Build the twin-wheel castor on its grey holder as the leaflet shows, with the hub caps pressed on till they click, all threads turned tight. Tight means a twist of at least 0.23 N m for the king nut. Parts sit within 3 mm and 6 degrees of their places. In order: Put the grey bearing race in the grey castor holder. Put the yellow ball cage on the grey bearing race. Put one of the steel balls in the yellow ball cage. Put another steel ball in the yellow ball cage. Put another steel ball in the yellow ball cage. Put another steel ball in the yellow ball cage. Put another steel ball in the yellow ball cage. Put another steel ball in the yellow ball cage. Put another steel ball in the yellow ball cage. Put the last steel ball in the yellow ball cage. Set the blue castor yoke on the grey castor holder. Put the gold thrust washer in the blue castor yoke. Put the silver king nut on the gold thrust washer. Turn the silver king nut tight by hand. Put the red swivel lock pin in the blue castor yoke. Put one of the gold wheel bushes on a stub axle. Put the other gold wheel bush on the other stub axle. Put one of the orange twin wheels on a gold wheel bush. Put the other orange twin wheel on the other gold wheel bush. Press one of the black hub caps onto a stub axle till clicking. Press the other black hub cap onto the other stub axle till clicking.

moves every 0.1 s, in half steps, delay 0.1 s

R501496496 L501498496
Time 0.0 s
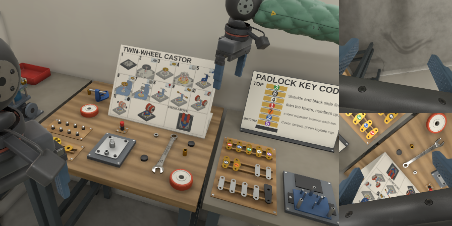C534 R548586432500600500434500425110e672550407 L455581310500600500434500425110e429545188

B501501499
B502503497
B505506495
B507509492
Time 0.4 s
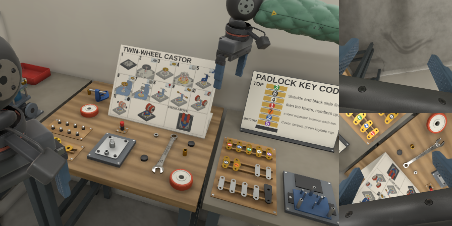C534 R549586432500600500433500426110e672550407 L455581311500600500433500425110e428545188

L497498497 B510513489
B512516486
B515519483
B517521481
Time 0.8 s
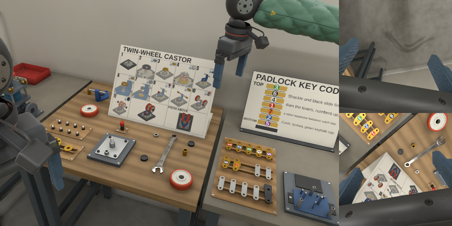C534 R549586433500600500431500428110e671550404 L451581315500600500431500428110e421545193

B520524478
B522527475
B524530473
B526532471
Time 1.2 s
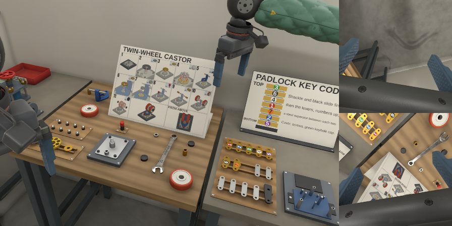C534 R550586435500600500427500432110e670550398 L445581322500600500427500432110e407545203

B528534469
B529537467
B530538466
B533540463
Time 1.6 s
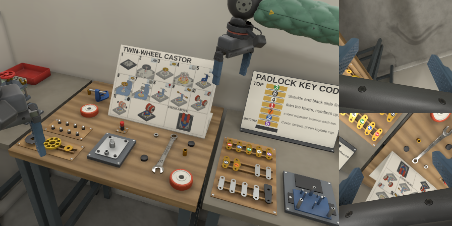C534 R551586437500600500420500440110e667550389 L436582336500600500420500440110e388545218

B535541462
B536543461
B536543460
B537545458
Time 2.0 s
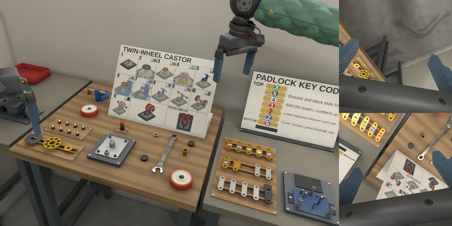C534 R553586439500600500414500449110e663550379 L427582352500600500414500449110e367545240

B538546458
B539547458
B539547457
B538546458
